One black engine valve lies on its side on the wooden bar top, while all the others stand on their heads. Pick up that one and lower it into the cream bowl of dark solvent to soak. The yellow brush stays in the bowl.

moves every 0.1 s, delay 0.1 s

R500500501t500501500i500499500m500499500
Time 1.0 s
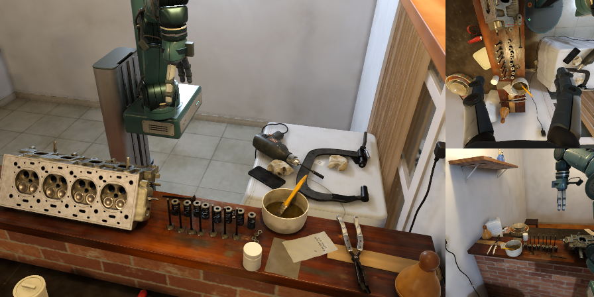C534 R471604466500600500524500597106t500437622i510562623m490562623e454578512

R500502501500504500500t500509500i500491500m500491500
R500506502500510500500t500512500i500488500m500488500
R500513502500520500500t500511500i500489500m500489500
R499521502500531500500t500509499i500490499m500490499
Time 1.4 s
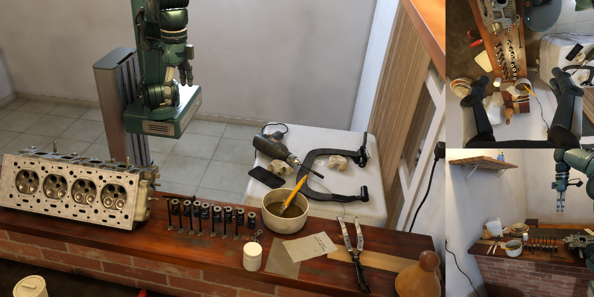C534 R471606466500600500535500594093t500446623i510553624m490553624e454578513

R499528503500539500500t500507499i500490499m500490499
R498533503499542500500t500506500i500489500m500489500
R498536502499543500500t500506500i500488500m500488500
R498536502500543500500t500506500i500488500m500488500
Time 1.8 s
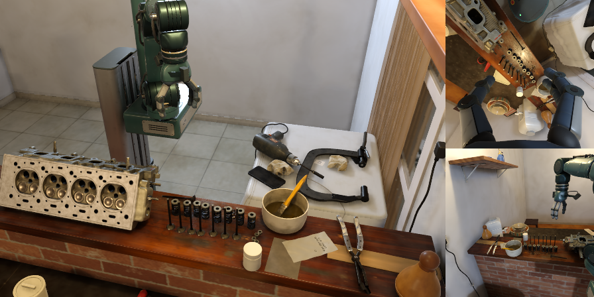C534 R471619467500600500581500558073t500454622i510541623m490541623e453577519

R499536502500543500500t500507500i500488500m500488500
R498536502500543500500t500508500i500488500m500488500
R498536503500544500500t500509500i500489500m500489500
R498536503500544500500t500509500i500495500m500495500
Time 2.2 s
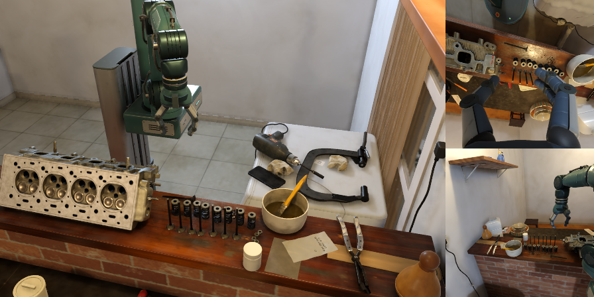C534 R470634467500600500600500505054t500461622i510530623m490530623e455577523

R498536502500543500500t500509500i500495500m500495500
R498536502500543500500t500509500i500499500m500499500
R499536502500543500500t500506499i500493499m500493499
R499536502499543500500t500503500i500499500m500499500
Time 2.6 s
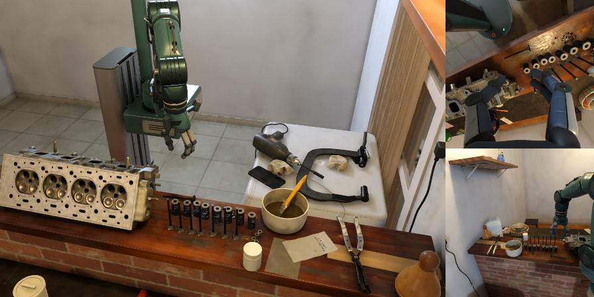C534 R469652468500600500577500436036t500472622i510523623m490523623e458577522

R499534501499544501500t500505499i500496499m500496499
R498531501500544500500t500514497i500491498m500491498
R499527502500542500500t500503500i500499500m500499500
R499522502500540500500i500503501m500503501
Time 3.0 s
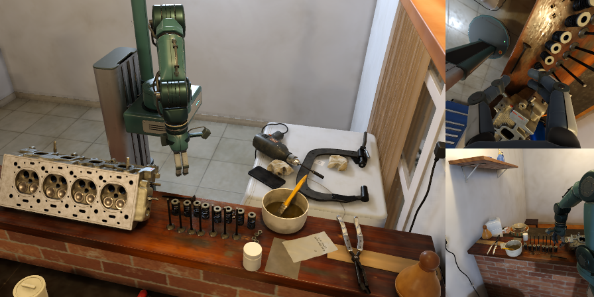C534 R468667468500600500521500402021t500481621i510517622m490517622e462578516

R499515501499533500500
R499509501499523500500t500497501
R500504501500513500500
hold
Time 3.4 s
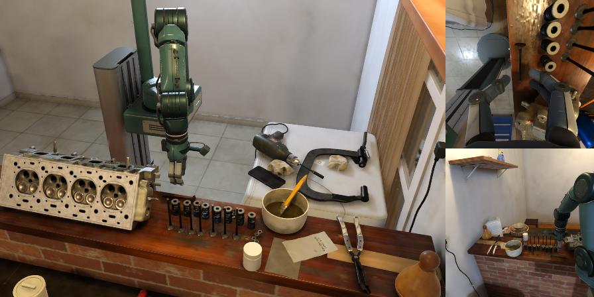C534 R468673468500600500480500402028t500478622i510521623m490521623e464579512

hold
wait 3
R499499502
hold
hold
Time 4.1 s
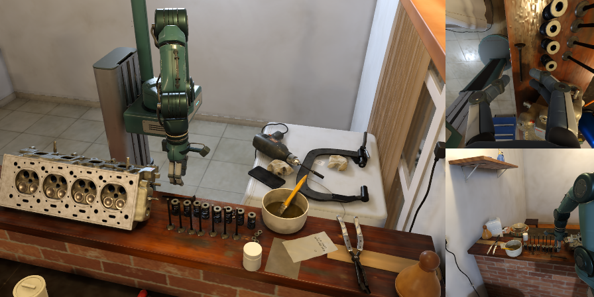C534 R468673468500600500476500403029t500477622i510521623m490521623e465579512

R499500501t500501500i500499500m500499500
R497505502t500505500i500495500m500495500
R494512502
R493519502t500501500i500499500m500499500
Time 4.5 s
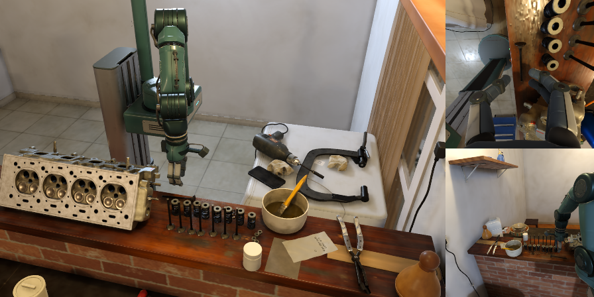C534 R468675469500600500476500403025t500480622i510519623m490519623e464579512

R493525502t500507498i500494498m500494498
R496527501t500501500i500499500m500499500
R498525501t500507498i500494499m500494499
R499519501t500511496i500491497m500491497
